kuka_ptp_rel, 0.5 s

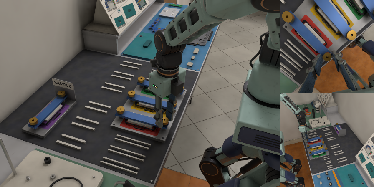R joints -82 46 -72 141 69 47 163, 316 97 847, 0 -1 -100, -45 -89 1, 35. Torso joints 340. Base. Camera 129 751 1477, 30 -73 -62, -92 -38 0

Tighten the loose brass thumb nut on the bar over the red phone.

PTP_REL {A1 5.80, A2 -9.74, A3 8.54, A4 0.27, A5 -8.38, A6 -9.87, A7 -53.72}
